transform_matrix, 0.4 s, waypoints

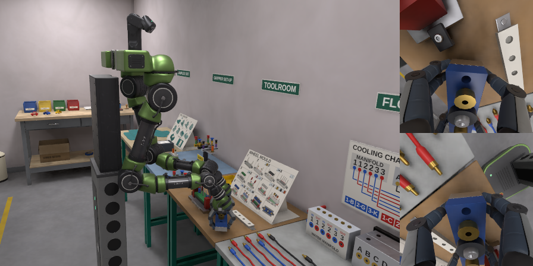R 345 -304 896, 0 0 -100, -86 51 0, 50, tips 0 -34 145, 12 33 146, -12 34 147. L 418 -179 894, 0 0 -100, 86 -51 0, 50, tips 0 33 145, 12 -34 146, -12 -34 147. Base. Camera -322 -1433 1660, 42 87 -24, 90 -43 2
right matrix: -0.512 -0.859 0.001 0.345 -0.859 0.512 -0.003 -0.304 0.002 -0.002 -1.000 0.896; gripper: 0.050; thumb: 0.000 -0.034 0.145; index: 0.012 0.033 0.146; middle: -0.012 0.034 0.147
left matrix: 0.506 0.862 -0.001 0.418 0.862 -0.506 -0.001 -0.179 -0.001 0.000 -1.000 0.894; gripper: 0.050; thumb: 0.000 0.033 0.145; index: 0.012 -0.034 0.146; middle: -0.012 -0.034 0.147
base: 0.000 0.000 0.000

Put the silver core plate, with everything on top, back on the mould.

right matrix: -0.490 -0.872 0.003 0.346 -0.872 0.490 -0.001 -0.295 0.000 -0.003 -1.000 1.006; gripper: 0.036; thumb: 0.000 -0.008 0.137; index: 0.012 0.012 0.141; middle: -0.012 0.011 0.142
left matrix: 0.492 0.871 0.001 0.417 0.871 -0.492 -0.002 -0.169 -0.001 0.002 -1.000 1.005; gripper: 0.035; thumb: 0.000 0.008 0.137; index: 0.012 -0.012 0.141; middle: -0.012 -0.012 0.142
